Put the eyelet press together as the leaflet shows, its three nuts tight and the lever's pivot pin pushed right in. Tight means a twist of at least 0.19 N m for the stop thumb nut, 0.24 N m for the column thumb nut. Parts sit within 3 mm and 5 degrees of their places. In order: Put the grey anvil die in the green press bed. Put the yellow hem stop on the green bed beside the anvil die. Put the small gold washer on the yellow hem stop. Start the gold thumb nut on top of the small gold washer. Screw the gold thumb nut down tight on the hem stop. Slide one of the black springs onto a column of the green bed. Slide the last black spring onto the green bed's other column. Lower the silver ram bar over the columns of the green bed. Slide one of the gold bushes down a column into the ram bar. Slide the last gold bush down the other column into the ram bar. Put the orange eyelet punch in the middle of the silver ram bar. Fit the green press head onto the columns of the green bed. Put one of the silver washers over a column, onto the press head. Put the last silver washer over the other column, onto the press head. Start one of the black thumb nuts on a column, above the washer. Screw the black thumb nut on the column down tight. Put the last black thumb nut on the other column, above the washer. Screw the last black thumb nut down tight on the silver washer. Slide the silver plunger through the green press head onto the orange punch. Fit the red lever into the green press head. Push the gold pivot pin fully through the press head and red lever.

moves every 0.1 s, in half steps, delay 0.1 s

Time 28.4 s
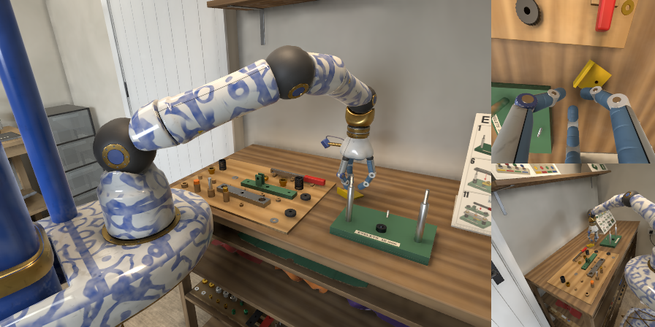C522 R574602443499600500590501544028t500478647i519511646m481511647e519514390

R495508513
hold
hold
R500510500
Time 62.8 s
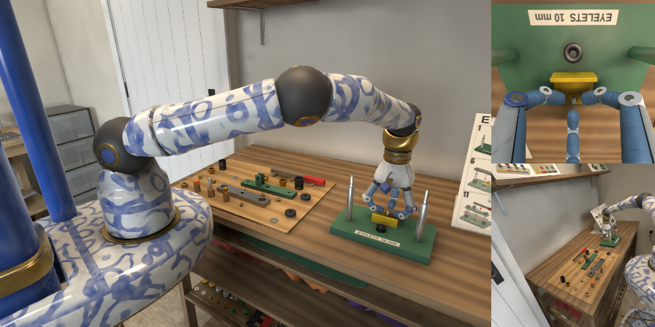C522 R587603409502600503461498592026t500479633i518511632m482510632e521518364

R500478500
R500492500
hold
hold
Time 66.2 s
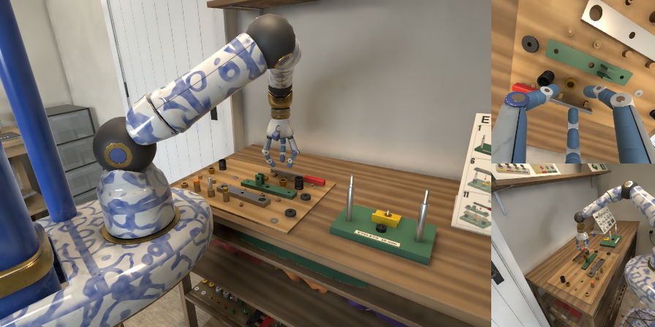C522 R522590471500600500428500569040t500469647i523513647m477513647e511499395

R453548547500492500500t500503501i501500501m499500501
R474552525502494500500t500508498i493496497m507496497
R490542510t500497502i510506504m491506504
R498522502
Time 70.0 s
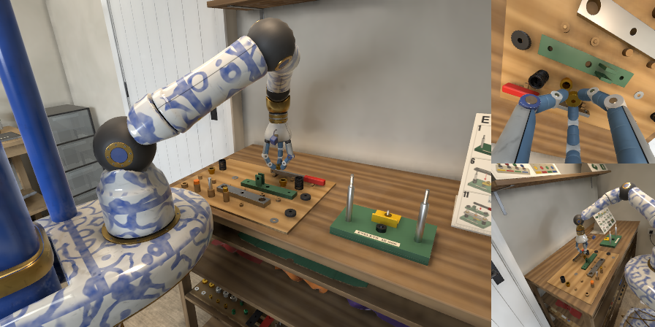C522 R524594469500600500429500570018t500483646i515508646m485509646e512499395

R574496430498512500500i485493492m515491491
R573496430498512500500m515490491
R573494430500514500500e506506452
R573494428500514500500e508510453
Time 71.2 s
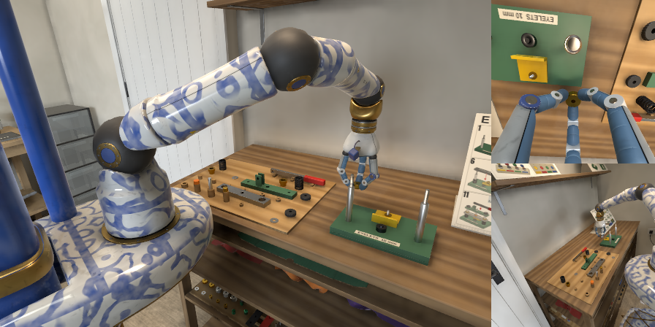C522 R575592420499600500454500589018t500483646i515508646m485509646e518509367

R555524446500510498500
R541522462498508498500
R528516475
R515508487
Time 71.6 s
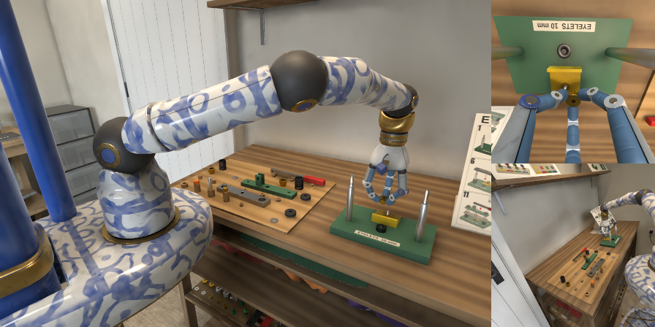C522 R586597410499600500460500592018t500483646i515508646m485509646e520516367

hold
hold
R498498500500502500500
hold
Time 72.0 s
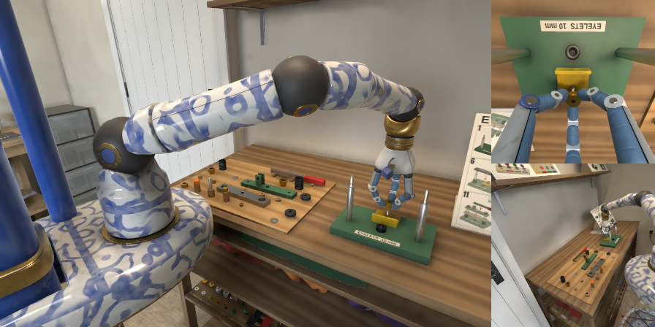C522 R587598409500600500460500592018t500483646i515508646m485509646e520516367

R500500500
R500504500
R500508500t500512494
R500510498
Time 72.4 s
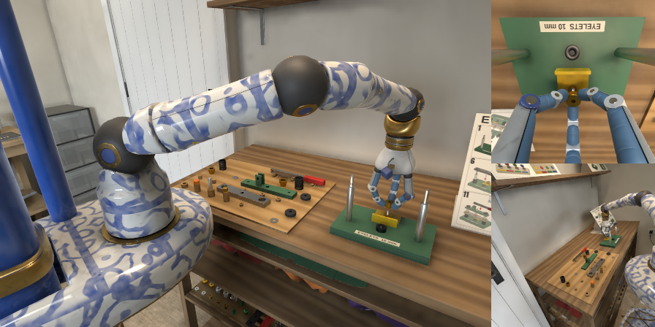C522 R587598409499600500461500592018t500483646i515508646m485509646e520516367

R500510498
R500508498
R500506500
R500506500
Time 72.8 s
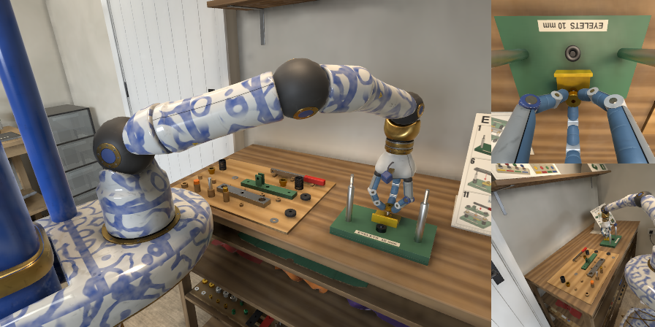C522 R587601409500600500461500592018t500483646i515508646m485509646e521517367

R498506500
R498506500
R500506500
R500506500
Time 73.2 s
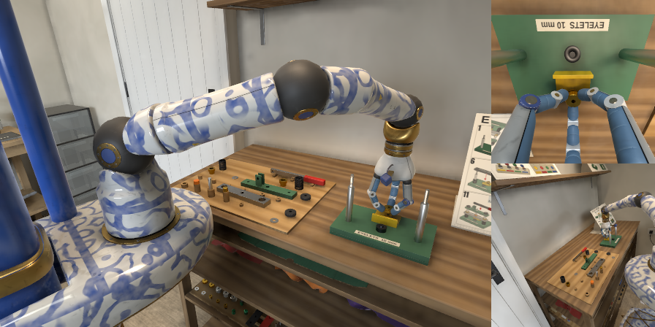C522 R587602409500600500461500592018t500483646i515508646m485509646e521518367

R500504500
R500502500
hold
hold
R500502500500546500500
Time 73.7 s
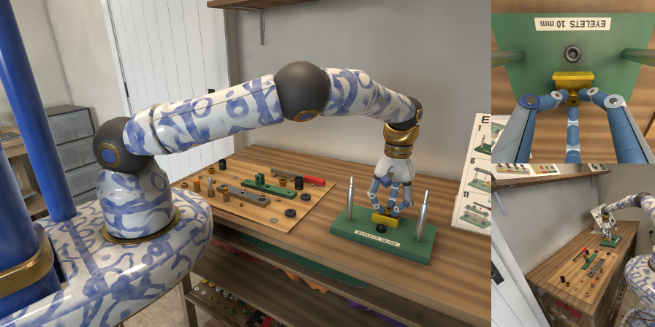C522 R587603409500600500461500592018t500483646i515508646m484509646e521518367

R498502500500592500500e499492504
R498502500500608500500
R498502500500610502500
R498502502500610502500
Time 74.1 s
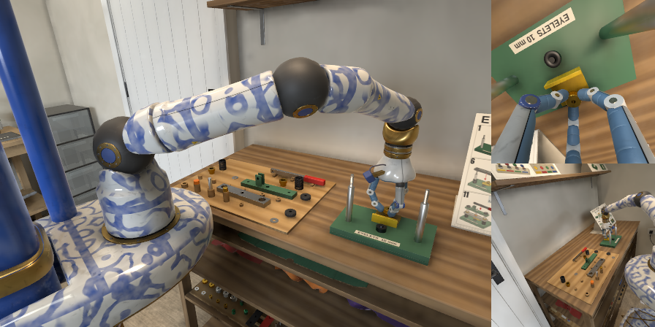C522 R587603409500600500514500599018t500484646i515508646m485509646e521516368

R500502502500610500500e498490510
R500502502500610500500
R500502502502610502500t500511495i484494492
R500502502502610502500
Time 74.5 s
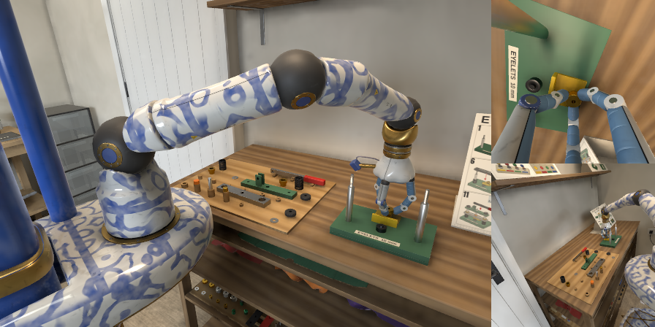C522 R587603409500600500588500548018t500484646i515508646m485509646e520513372

R500502502500610500500
R500502502500610500500e497490516
R500502502500610500500
R500502500500610502500
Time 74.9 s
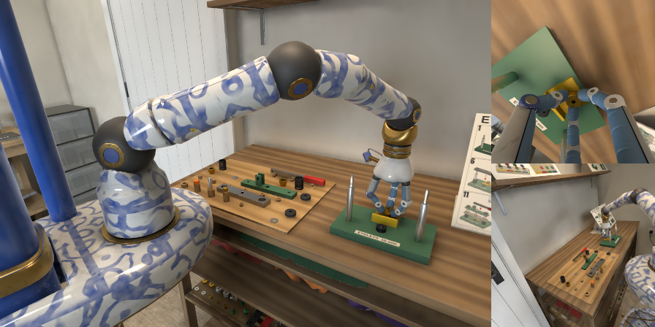C522 R587603409500600500594500467018t500484646i514508646m485509646e519510376

R500502502500610502500
R500502500500610500500
R500502500500610500500e497492516
R500502500500610500500
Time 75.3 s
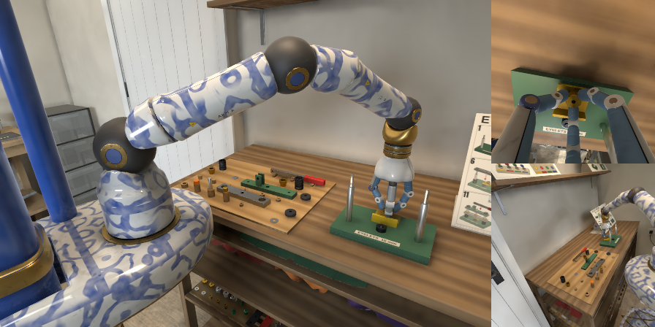C522 R587603409500600500539500408018t500484646i515508646m485509646e518508380

R500502500500610500500
R500502502500610500500
R500502500500608500500e498498520
R500504500500608502500
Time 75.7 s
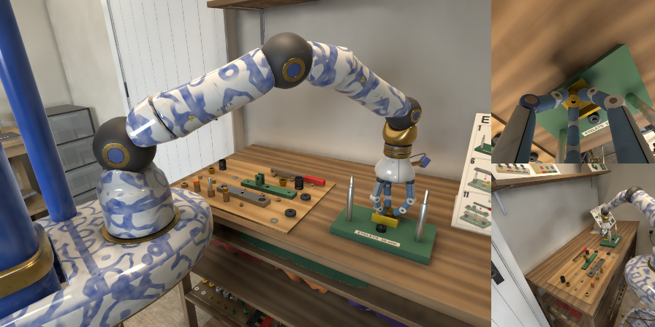C522 R587603409501600500467500405018t500484646i515508646m485509646e517507384

R500504500502602502500
R500502500500564500500i484495492m515489491
hold
R500504502500504500500
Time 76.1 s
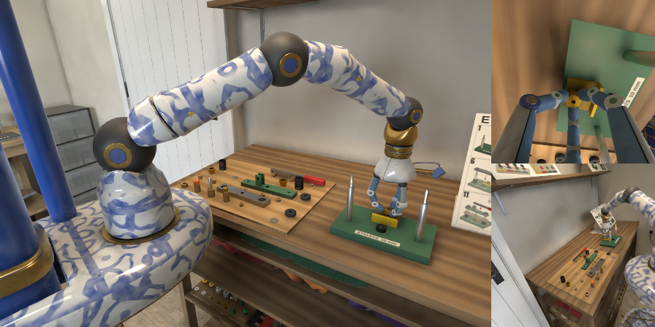C522 R587603409500600500415500448018t500484646i515508646m485509646e516506388

hold
R500500500
hold
hold
hold
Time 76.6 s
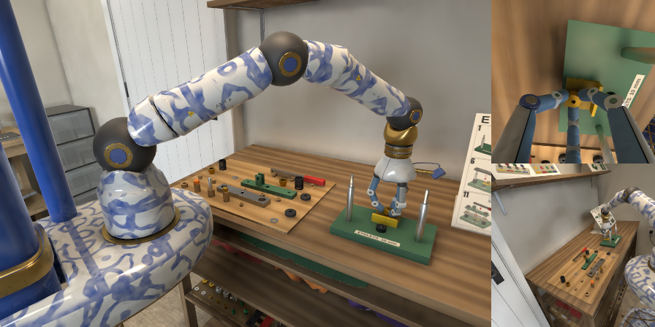C522 R587603409500600500414500448019t500483646i515509646m484509646e516506388

R500500500
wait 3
Rt500510495
Rt500505498i493497497m507495496
R500502502t500499500i500500501m500500501
R500504502i501501500m499500500
Rt500499500i501501500m499500500
Rt500498500i501501499m498501499
hold
hold
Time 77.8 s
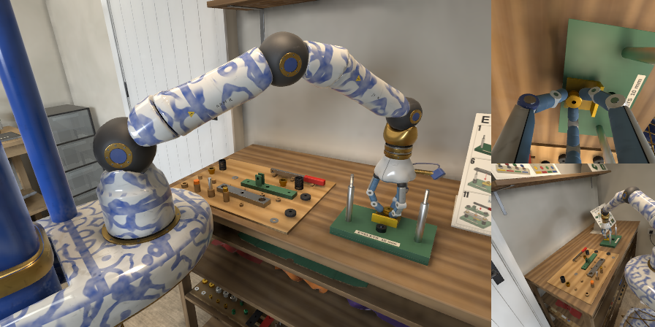C522 R587603409500600500414500448024t500481646i517510646m482510646e516506388

hold
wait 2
R500496500500470500500m501500500
R500492500500426500500
R500494500500398500500
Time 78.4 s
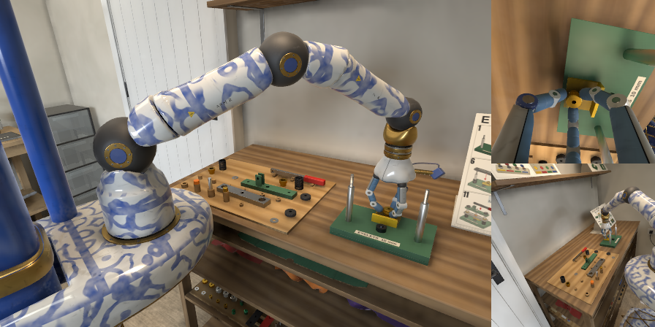C522 R587603409500600500419500441025t500480646i517510646m481511646e516506388

R498498500500390498500t500499500i501500500m500500501
R500500500500390498500i501500500e504504472
R500498500500390500500
R500500498500390500500t500499500m499500500
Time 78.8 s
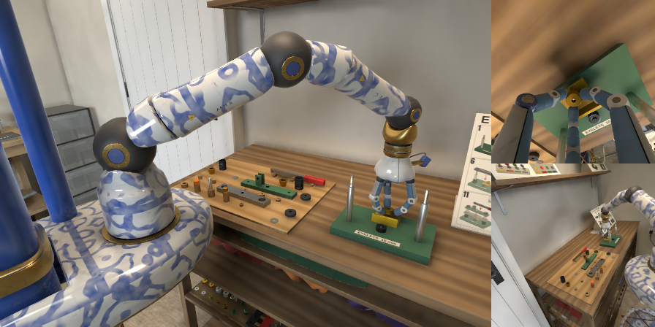C522 R587602409500600500497500400026t500479646i518510646m482511647e517507382

R500500500500390500500i501501501
R500498500500390500500e503510476
R500500500500390498500
R500502500500392500500t500499501
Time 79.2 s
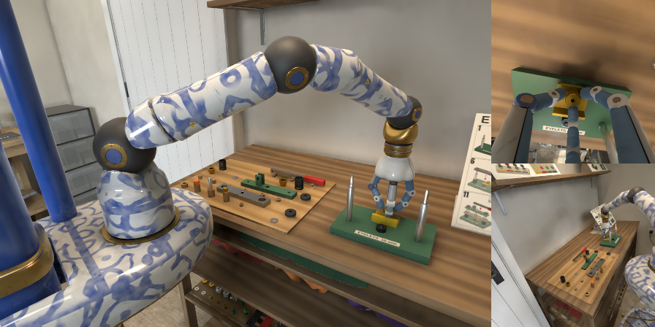C522 R587602409500600500573500432028t500479646i519511647m481511647e518509377

R500500502500390500500
R500498500500390500500e505514477
R498500500500390500500
R500500498500390500500
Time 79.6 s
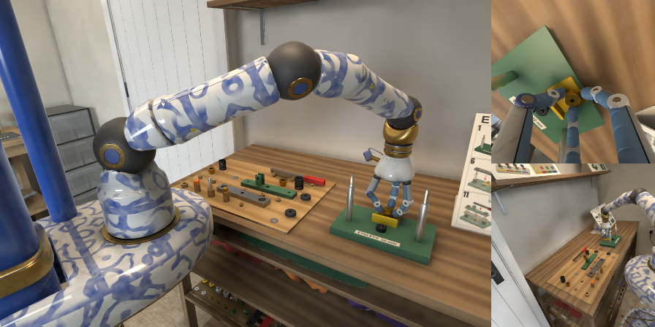C522 R587602409500600500600500498029t500478647i519511647m481511647e519511374

R500500500500390500500
R500500500500390500500
R498500500500390500500e504518482
R500500500500390500500
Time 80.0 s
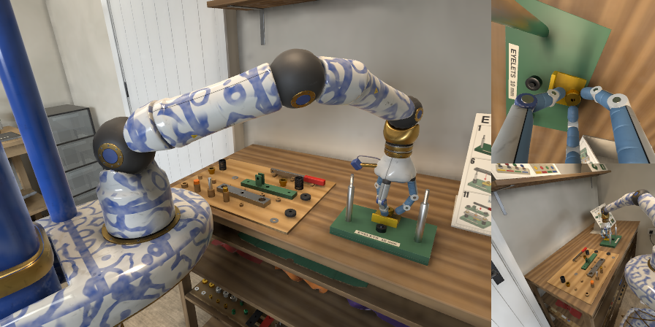C522 R587602409500600500560500580029t500478647i519511647m481511647e520515370

R500500500500390500500
R500500502500390498500
R498500500500390500500
R498500498500390500500e503518484
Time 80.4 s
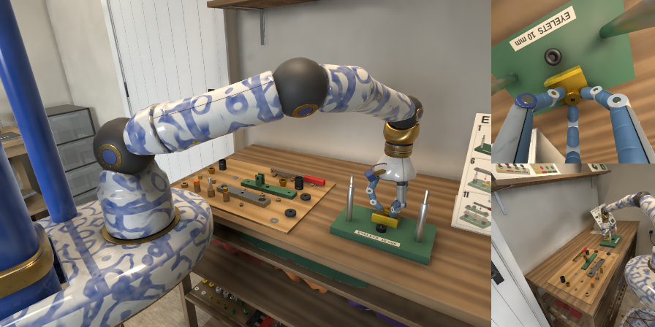C522 R587603409500600500480500598029t500478647i519511647m481511647e521518368

R500500502500390498500
R500500500500390498500
R500500500500390500500
R500500500500390500500e502516490
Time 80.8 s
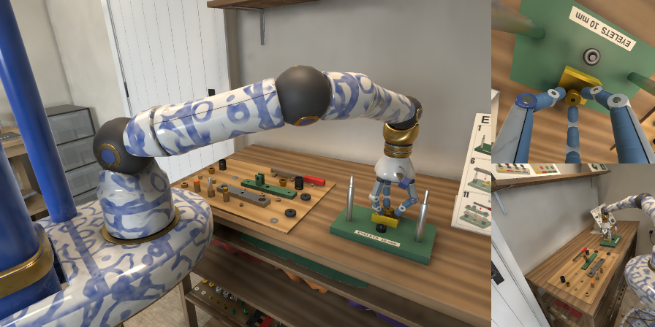C522 R587602409500600500414500551029t500478647i519511647m481511647e521521365

R500500500500390498500
R500500500500390498500
R498504500500390498500
R500502500500420500500e501514494
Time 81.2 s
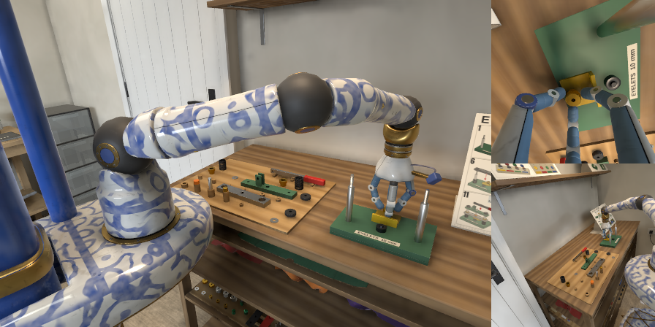C522 R587603409500600500402500480029t500478647i519511647m481511647e522523364

R500500498500464500500
hold
hold
Rt500502500i499499500
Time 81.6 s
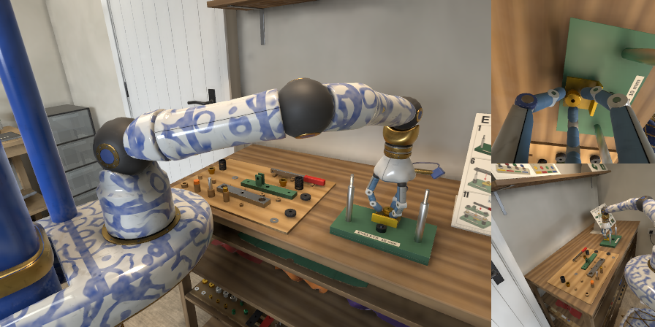C522 R587603409500600500416500446029t500478647i519511647m481511647e522524363

Rt500506500i495497500m504498500
hold
Ri495497500m504498500
Rt500500499i499499499m504497500
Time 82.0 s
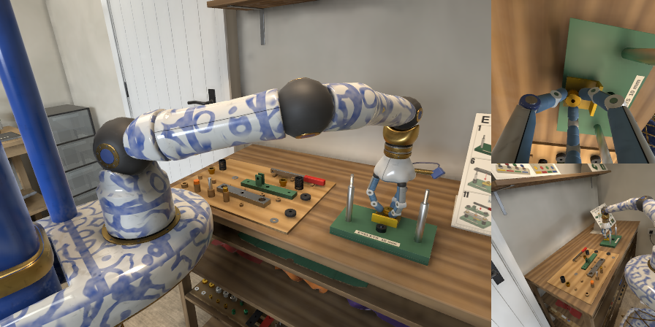C522 R587603409500600500416500446022t500481648i516509648m484509647e522524363

Rt500505497i495497497m504498498
Rt500511496i489493494m509495495
Rt500514494i484491492m514492492
Rt500511495i487493493m511494494
R500500502500530500500i488493494
R500498502500576500500t500511495i487492493m512493493
R498498502500604500500t500510496i487493494m510493494
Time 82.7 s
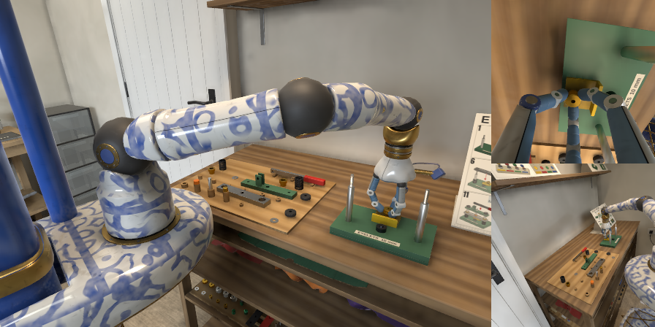C522 R587603409500600500411500454019t500483647i515508647m485509646e522524363

R498498500500610502500t500511495i485493492m511491493e499490506
R500498500500612502500t500513494i483493491m512490492
R500498500500612502500t500515493i482492490m514490491
R500498502500612500500e498488508
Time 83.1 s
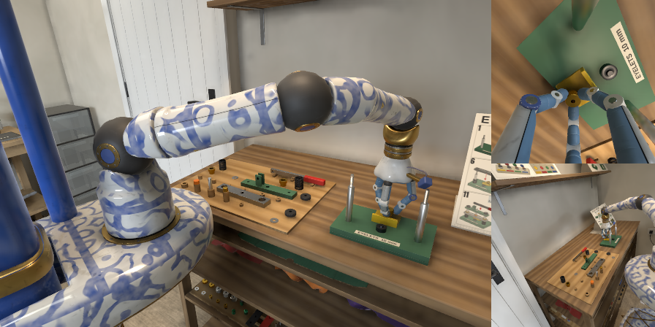C522 R587603409500600500410500543018t500483647i515508646m485509646e521520366

R500498502500612500500
R500498502500612500500t500514494
R500498502500612502500
R500498502502612502500i482493491m514489492e498494508
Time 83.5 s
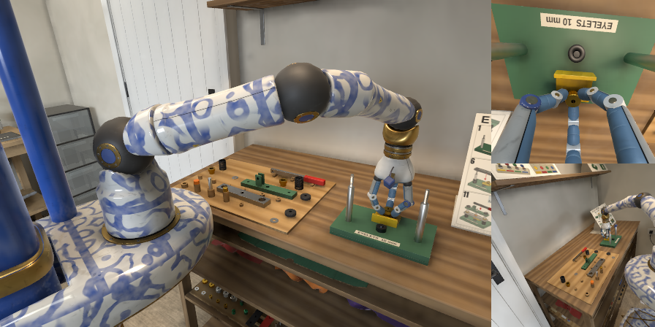C522 R587603409500600499473501596018t500483647i515508646m486509646e521517368

R500498502502612500500
R500498500500612500500
R500498502500612500500
R500498502500612500500
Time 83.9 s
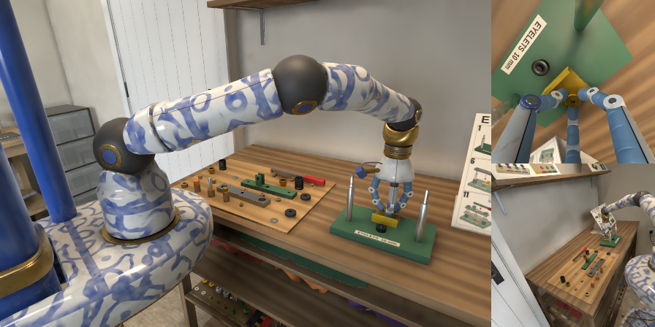C522 R587603409500600500546500589018t500483647i515508646m485509646e520515370

R500498500502612500500e498488510
R502498500502612502500
R500498500500612502500
R500500500500612500500
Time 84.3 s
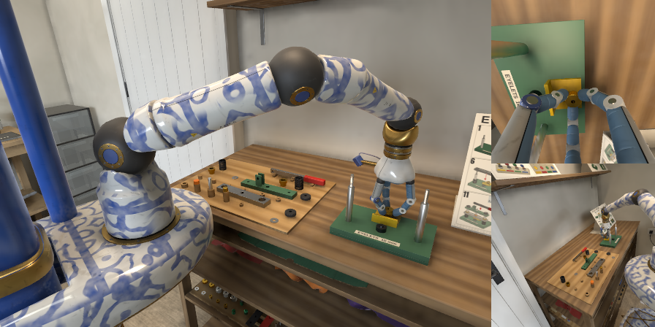C522 R587603409499600500599500513018t500483647i514508647m484509646e519512374

R500498500500612500500e495488513
R500498500500612500500
R500500500500612500500m516489490
R500498500500612500500
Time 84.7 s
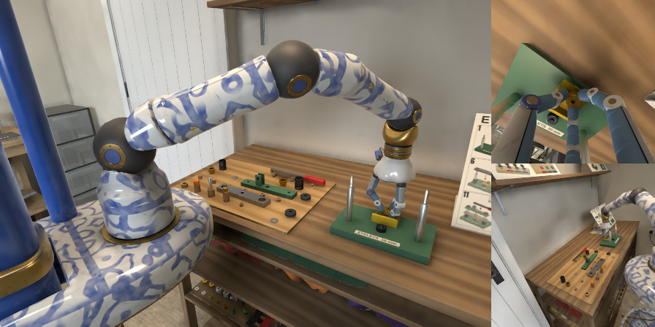C522 R587603409500600500575500434018t500483647i514509647m484509646e518509378

R500498500500612502500e494492517
R498500500500612502500
R498500500500610500500
R498498502500610500500
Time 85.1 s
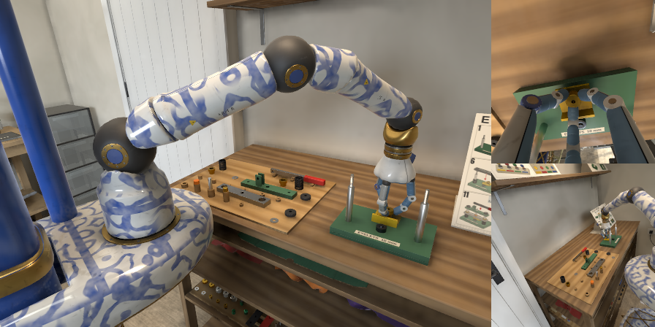C522 R587603409500600500500500400018t500483647i514509647m485509646e517507383

R498498502500612500500e495492522
R498500502500612502500
R498500502500612502500
R498500502500582502500e493496531
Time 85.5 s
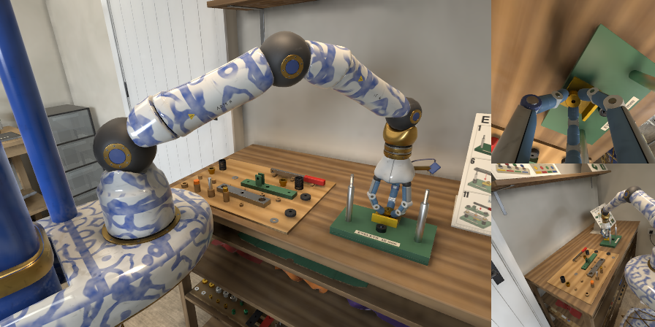C522 R587603409500600500425500434018t500483647i515508647m485509646e516506388

R498498502500536500500
hold
hold
Rt500510496i487495494m511492494
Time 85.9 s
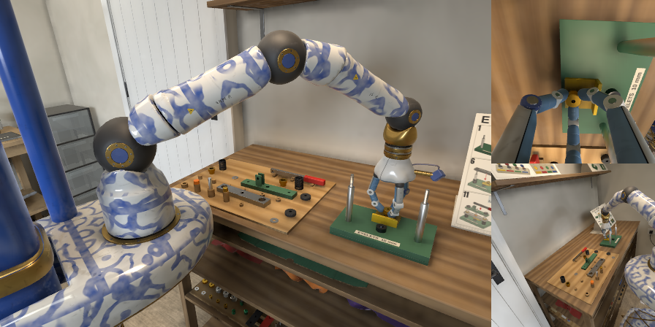C522 R587603409500600500410500457018t500483647i515508647m485509646e516506390

Rt500503499i496498499m503498499
Rt500499500i501500500m499500500
Rt500499500i501501500m499501500
Rt500499499i501501499m498501499
Rt500498499i501501499
Rt500497499i502502499m497501500
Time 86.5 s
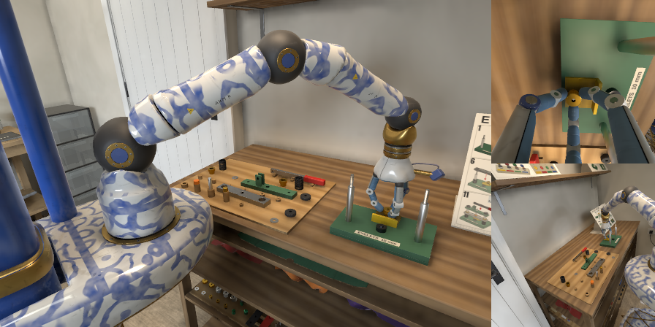C522 R587603409500600500410500457023t500481647i518509647m484510646e516505390

Rt500497500m499501501
R500500500m499500500
Re497500512
R500498500500490500500m499500500
